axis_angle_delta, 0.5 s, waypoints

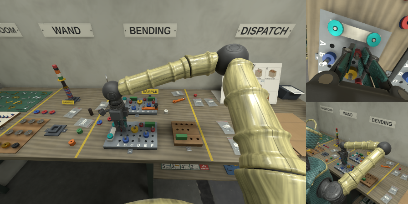R 583 92 833, 1 0 -100, 98 -18 1, 19. Base. Head -9 37. Camera 136 -13 1324, 79 -12 -60, -15 -99 0

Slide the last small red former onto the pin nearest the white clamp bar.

position: 0.0 0.0 0.0; gripper: 3.4
base: 0.0 0.0 0.0
